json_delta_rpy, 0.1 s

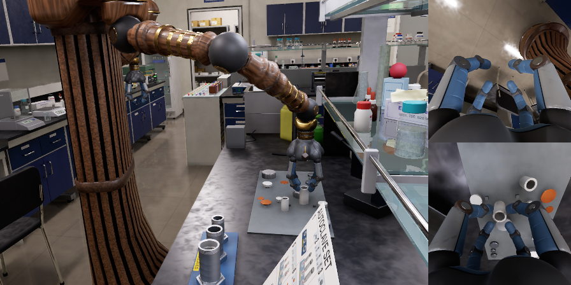R 685 -337 82, 0 0 -100, -46 89 0, 45, tips 0 -32 179, 32 0 179, 0 32 179, -32 0 179. L -55 636 284, 0 0 -100, 90 -43 0, 60, tips 0 40 179, 39 0 178, 0 -39 178, -39 0 178. Base. Camera 307 -1538 606, 4 96 -27, 100 -6 -4

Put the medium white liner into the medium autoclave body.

{"right": {"position": {"x": 0.2, "y": -0.5, "z": -2.8}}}
